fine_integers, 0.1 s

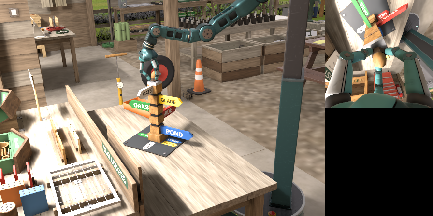R 577 290 380, -22 -1 -98, -93 -31 21, 37, tips 0 -26 152, 23 13 152, -24 14 152. Base. Camera -89 1878 892, 34 -86 -38, -94 -35 -5
57659,28973,37955,24309,-17553,-2618,3654,0,-2578,15218,2273,1312,15228,-2398,1384,15230,0,0,0

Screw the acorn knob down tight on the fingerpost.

57668,28983,37958,24165,-17772,-2636,3122,0,-2178,15218,1873,1112,15228,-2298,1284,15230,1,0,0
